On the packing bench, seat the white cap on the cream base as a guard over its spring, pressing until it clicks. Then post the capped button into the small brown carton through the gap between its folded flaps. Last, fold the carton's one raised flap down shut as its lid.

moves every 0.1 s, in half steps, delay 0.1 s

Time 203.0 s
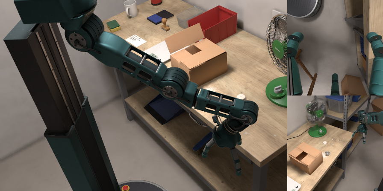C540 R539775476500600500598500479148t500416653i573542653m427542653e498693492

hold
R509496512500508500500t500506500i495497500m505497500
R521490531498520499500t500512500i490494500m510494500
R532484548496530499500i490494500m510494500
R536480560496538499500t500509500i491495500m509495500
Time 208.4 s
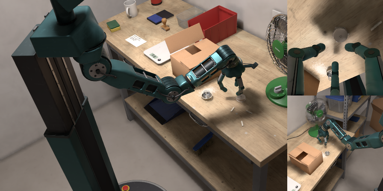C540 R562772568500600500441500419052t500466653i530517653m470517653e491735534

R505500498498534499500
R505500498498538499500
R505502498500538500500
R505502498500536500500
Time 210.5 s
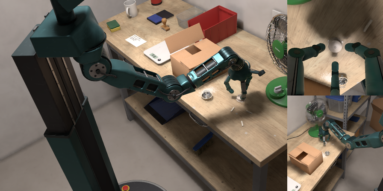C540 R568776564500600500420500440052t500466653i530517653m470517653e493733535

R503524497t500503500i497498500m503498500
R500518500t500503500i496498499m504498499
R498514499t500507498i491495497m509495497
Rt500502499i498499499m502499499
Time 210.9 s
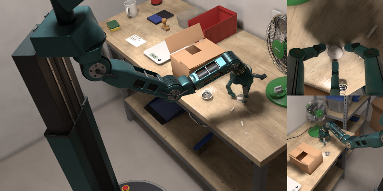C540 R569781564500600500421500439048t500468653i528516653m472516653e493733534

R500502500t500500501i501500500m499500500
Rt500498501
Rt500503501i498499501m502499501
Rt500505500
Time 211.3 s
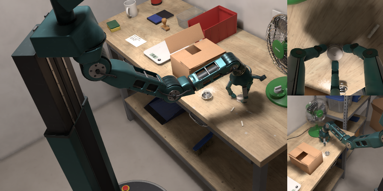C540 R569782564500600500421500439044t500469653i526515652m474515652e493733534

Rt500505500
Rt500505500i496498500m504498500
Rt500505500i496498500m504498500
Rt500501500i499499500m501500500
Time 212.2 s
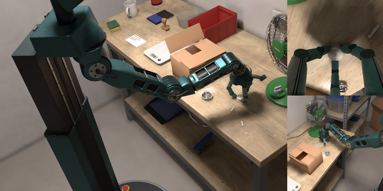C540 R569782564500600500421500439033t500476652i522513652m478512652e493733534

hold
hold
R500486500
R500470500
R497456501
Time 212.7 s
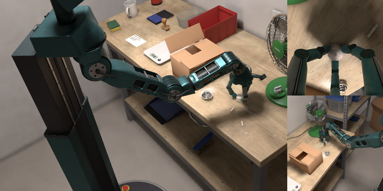C540 R569779564500600500421500439033t500476652i522512652m478512652e493733534

R488450504500498500500
R467452509500492500500
R447464513500486500500
R432482518499476502500
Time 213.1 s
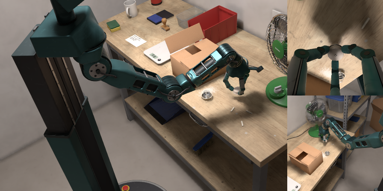C540 R564770565501600500423501436033t500476652i522512652m478512652e492733535

R424496522499468502500
R424504522499466502500
R427506520499468502500
R434504519499470502500
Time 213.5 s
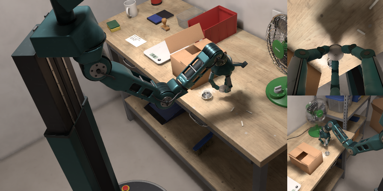C540 R549768569501600500439500421033t500476652i522512652m478512652e484741535

R441504515499472502500
R450504514499476502500
R459504513501482503500
R467502509502486501500
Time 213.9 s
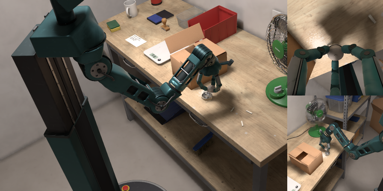C540 R536769572501600500455500410033t500476652i522512652m478512652e477746535

R474502508500488500500
R485500505
R496500501499498502500
hold
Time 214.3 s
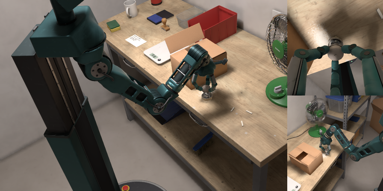C540 R532769574501600500462500408033t500476652i522512652m478512652e474748535

hold
R502510501
R500520500
R500524500
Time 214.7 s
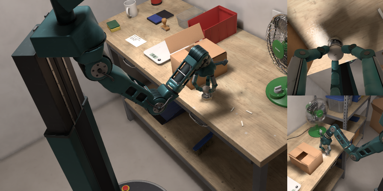C540 R532771573500600500462500408033t500476652i522512652m478512652e474748535

R500522500
R500518500
R500512500
R500508500
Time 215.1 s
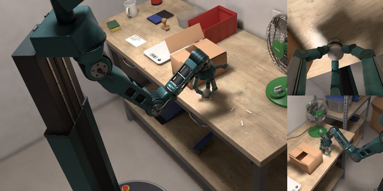C540 R532775574500600500462500408033t500476652i522512652m478512652e472749534

R500506500t500508497i489494495m511494495
Rt500503499i496498499m504498499
Rt500499500i501500500m499500500
Rt500499500m499501500
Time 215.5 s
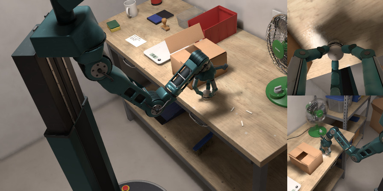C540 R532776574500600500462500408034t500476652i522513652m478513652e472749534

Rt500498500i501501500m498501500
Rt500498500i502501500m498501500
Rt500494500i505503500m495503500
Rt500493500i506503500m495503500
Ri504502500
hold
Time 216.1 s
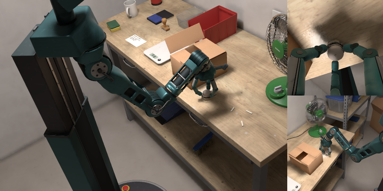C540 R532776574500600500462500408045t500469652i527516652m473516652e472749534

hold
hold
R500488500
R498478499t500502500i498499500m502499500
R498476499t500508500i496498500m507496500
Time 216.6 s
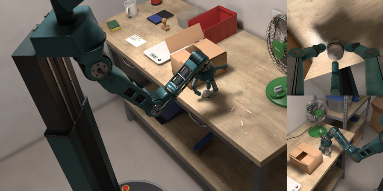C540 R532775573500600500462500408050t500467652i529517652m471517652e472749534

R500482500t500510500m509495500
R500490500t500504500i496498500m504498500
Rt500504500i496498500m504498500
Ri496498500
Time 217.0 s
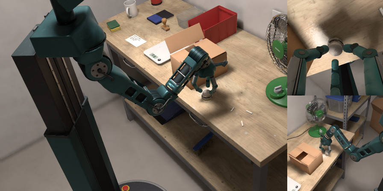C540 R532772573500600500462500408036t500475652i525514652m478513652e474748534

Rt500505500i494496500m504497500
Rt500505500i490494500m505497500
Rt500505500i494496500
Rt500505500i495497500m504498500
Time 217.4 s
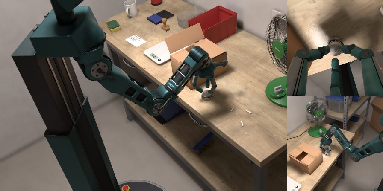C540 R532772573500600500462500408027t500479652i519511653m481511652e474748534

Rt500505500i497498500m504498500
Rt500502499i496498498m503498498
Rt500506497i491495495m508495496
Rt500501500i498499500m501499500
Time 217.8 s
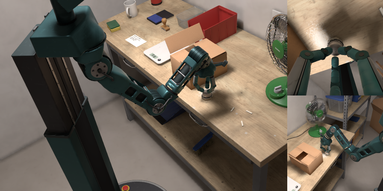C540 R532772573500600500462500408015t500485652i513508652m486508652e474748534

Rt500504499i495497498m505497498
Rt500507497i492496496m508495496
Rt500498501i503502501m498501501
R500506500i506503503m496502503
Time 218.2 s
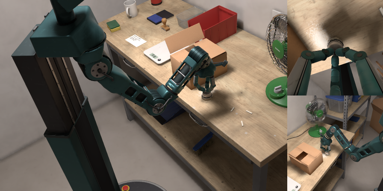C540 R532772573500600500462500408003t500489650i507504649m491505649e474748534

R500512500
R500516500
R501518498
R501520498
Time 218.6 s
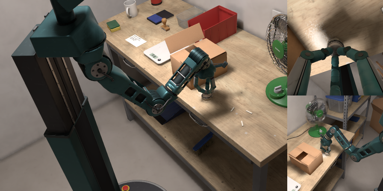C540 R532774573500600500462500408012t500485652i512507652m488507652e473749534

R500520500
R500520500m499501501
R501518498t500499501i501501501
R501514498
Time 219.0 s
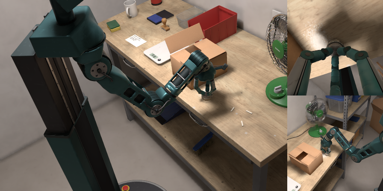C540 R532777574500600500462500408012t500486652i512507652m488507652e472750533

Ri502501501m498501501
hold
hold
R501504498
R501496498t500496501i505503501m495503501
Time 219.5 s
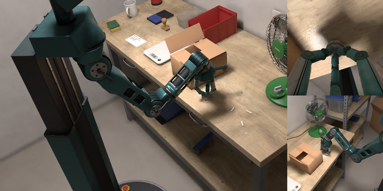C540 R532777573500600500462500408012t500486652i512507652m488507652e471750533

R501490498t500489501i511506501m489506501
R500490500t500493501i507504501m493504501
R500494500t500489501i509505501m491505501
Rt500492500i507504500m493504500
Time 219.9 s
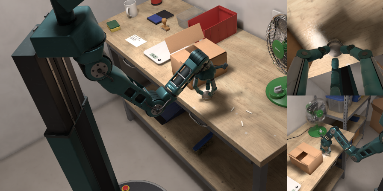C540 R532775573500600500462500408029t500478653i520511653m480511653e472749534

Rt500491499i508504499m492504499
R500498500
hold
R500500500
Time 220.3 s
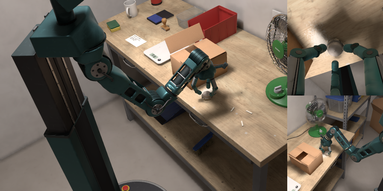C540 R532774573500600500462500408046t500469652i527516652m473516652e472749534

R500506500
R500514500
R500516500
R500512500
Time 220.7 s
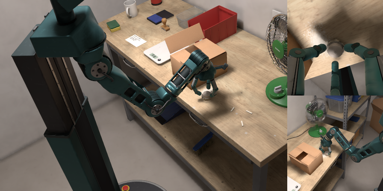C540 R532776573500600500462500408047t500468652i528516652m472516652e472749534

R500508500
R498506499
hold
R500500500
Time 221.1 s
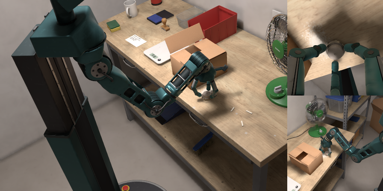C540 R532778573500600500462500408047t500468652i528516652m472516652e471750533

Rt500502500i498499500m502499500
Rt500504500i496498500m503498500
Rt500504500
Rt500504500i496498500m503498500
Rt500504500i496498500m503498500
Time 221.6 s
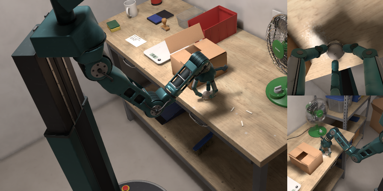C540 R532778573500600500462500408041t500472652i525514652m475515652e471750533

Rt500504500m503498500
Rt500504500i496498500m503498500
Rt500501500i499500500m501500500
Rt500504498i493496497m506497498
Rt500509496i488493494m511493495
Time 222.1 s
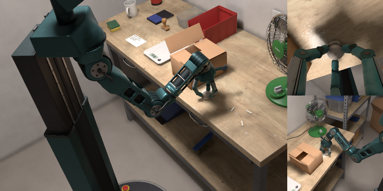C540 R532778573500600500462500408036t500475653i523513653m477513652e471750533

Rt500512495i484491492m515491493
hold
hold
R500486500
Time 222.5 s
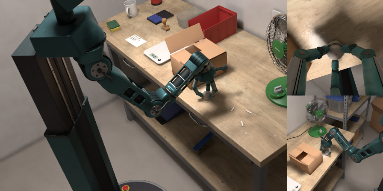C540 R532778573500600500462500408034t500476652i523513653m477513652e471750533

R500470500500498500500
R500452500
R500436500500498500500
R499420502500498500500
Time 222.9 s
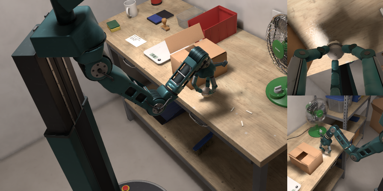C540 R532770573500600500463500407034t500477652i523513653m477513652e473748534

R499408508500496500500
R498402523
R496404541500498500500
R493422568499496502500
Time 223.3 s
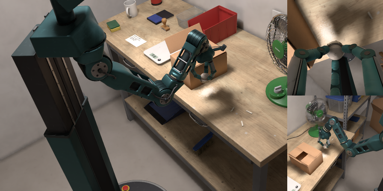C540 R531750577501600500464500407034t500477652i523513653m477513652e482741539

R490446588499496502500
R487470600500496500500
R487488606
R487498606500498500500
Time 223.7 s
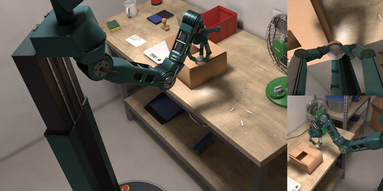C540 R529740596500600499467499406034t500477652i523513653m477513652e486731552

R487502602502496501500
R488504591503496499500
R492504580
R495504568
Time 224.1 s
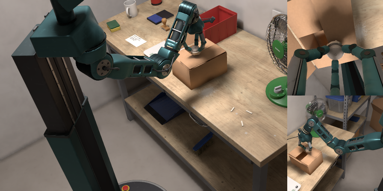C540 R526741617500600499469499405034t500477652i523513653m477513652e483724564

R492504557
R494502545
R497500531
R498500516
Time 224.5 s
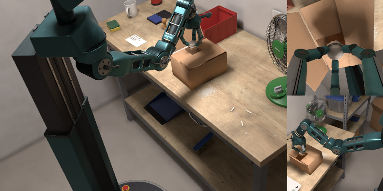C540 R524741629500600500469500405034t500477652i523513653m477513652e482719570

hold
hold
R501500498500498500500
hold
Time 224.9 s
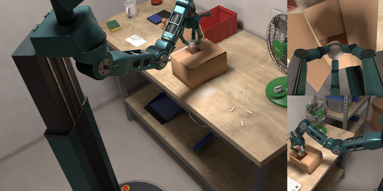C540 R524741630500600500470500405034t500477652i523513653m477513652e481718571

hold
R501510504
R500522506
R499528504
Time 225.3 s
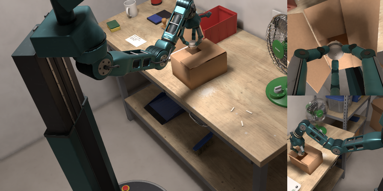C540 R524743630500600500470500405034t500477652i523513653m477513652e481718571

R499528502
R500524500
R500520500
R500514500
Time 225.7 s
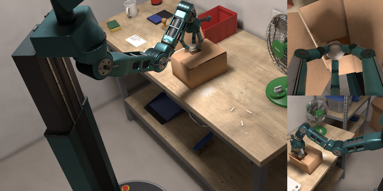C540 R524748631500600500470500405034t500477652i523513653m477513652e480721570

R500510500t500510496
Rt500506497i489494495m510494495
R500502500t500498499i498499498m502499498
Rt500492501i504502500m496502500
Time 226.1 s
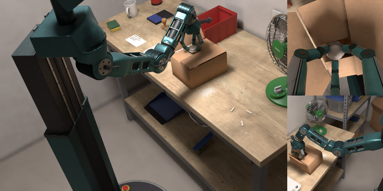C540 R524750631500600500470500405035t500476651i523513653m477513652e480721570

Rt500491501i505503500m495503500
Ri506503500m494503501
Rt500497501i503502501m497502501
Ri501501500
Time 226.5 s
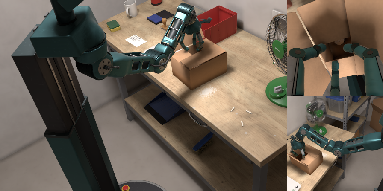C540 R524750631500600500470500405048t500467652i527516652m473516652e480722570

Rt500501500
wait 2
R500488500500492500500
R500476500500482500500t500497500i502501500m498501500
R499468502500474500500
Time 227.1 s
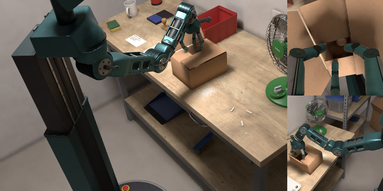C540 R524749631500600500474500403048t500468652i528516652m472516653e480721570

R499462502500468500500i502501500
R497458501500464500500
R494454504500464500500
R492456505500464500500
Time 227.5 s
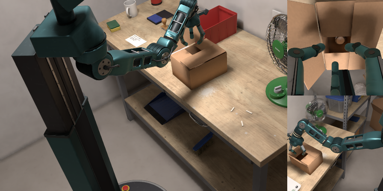C540 R524740631500600500498500400053t500465652i530517652m470517653e483715571

R490456509500462500500
R485460512499462502500
R479464518499464502500
R472472530500470500500
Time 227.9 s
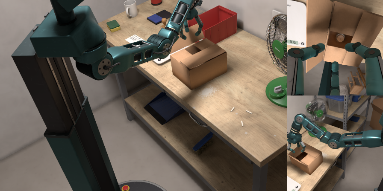C540 R521731634500600500526500403053t500465652i530517652m470517653e486707574

R467482543500480500500
R467504550500490500500
R472526547
R491548520
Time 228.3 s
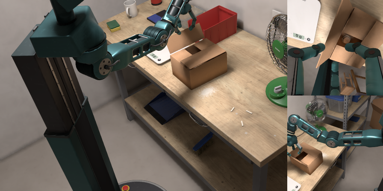C540 R514730643501600499539499408053t500465652i530517652m470517653e484699579

R509556486
R525536456
R533510438
R537500433
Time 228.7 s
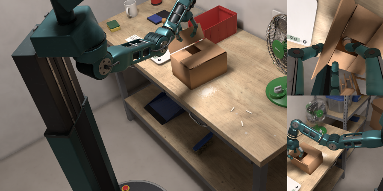C540 R517738639501600500538500408053t500465652i530517652m470517653e483706577

R535502434
R532512441499500502500
R527526448
R521532461
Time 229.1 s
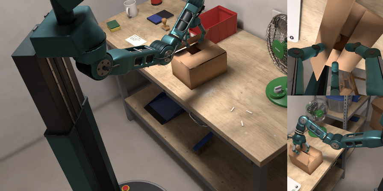C540 R524740626500600500538500408053t500465652i530517652m470517653e488712570

R515534471
R511530483
R507526488
R505518491
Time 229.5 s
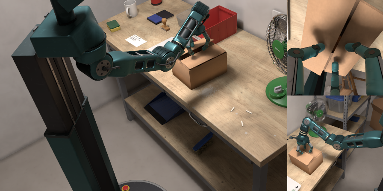C540 R527747620500600500538500408053t500465652i530517652m470517653e489717565

R502512494
R501508498
R500506500
R500506500
